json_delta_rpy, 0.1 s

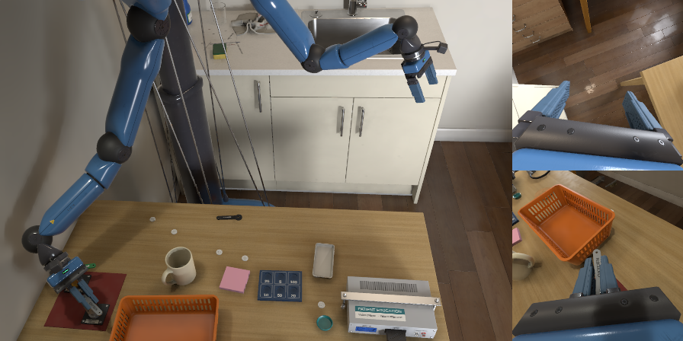R 225 -739 113, 76 -4 -65, -6 -100 0, 14. L 667 365 328, 44 10 -89, 1 -99 -11, 94. Base. Camera 1023 -914 1183, -48 54 -69, 79 61 -7

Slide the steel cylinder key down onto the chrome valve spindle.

{"right": {"position": {"x": 0.0, "y": -0.1, "z": -2.1}, "grip": 0.00}}
